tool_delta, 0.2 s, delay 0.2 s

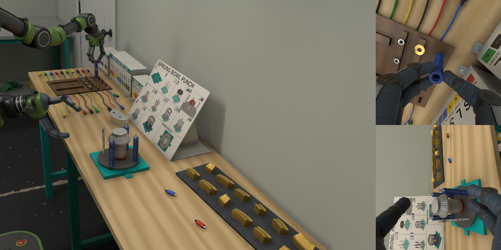R -336 586 1149, 93 35 -14, -38 88 -29, 80, tips 0 -49 145, 12 48 146, -12 48 146. L -450 676 2089, -3 100 -3, 65 5 76, 10, tips 0 13 144, 12 -13 146, -12 -13 146. Base. Camera 783, 4 44 90, 100 -9 0

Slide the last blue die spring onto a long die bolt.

R500500500500500500501t500500500i500500500m500500500 L455478440500499510490t500488495i500511496m500511496 B500500500
